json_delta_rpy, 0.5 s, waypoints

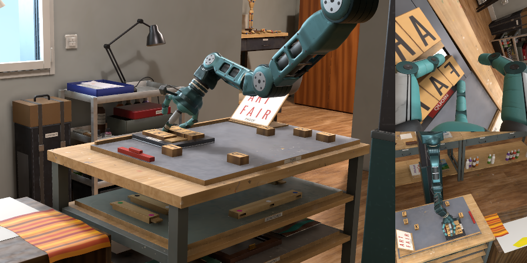R 728 -74 921, 69 -7 -72, 28 -89 36, 66, tips 0 -41 153, 37 21 152, -34 20 155. Base. Camera -729 1382 1347, 66 -72 -22, -73 -68 3

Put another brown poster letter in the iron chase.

{"arm": {"position": {"x": 0.9, "y": 1.5, "z": 21.6}, "rotation": {"roll": 0.6, "pitch": -0.3, "yaw": 0.5}, "grip": 0.46, "thumb": {"thumb_x": 0.0, "thumb_y": -1.0, "thumb_z": -0.3}, "index": {"index_x": 0.1, "index_y": 0.0, "index_z": -0.1}, "middle": {"middle_x": -1.6, "middle_y": 0.7, "middle_z": -3.5}}}
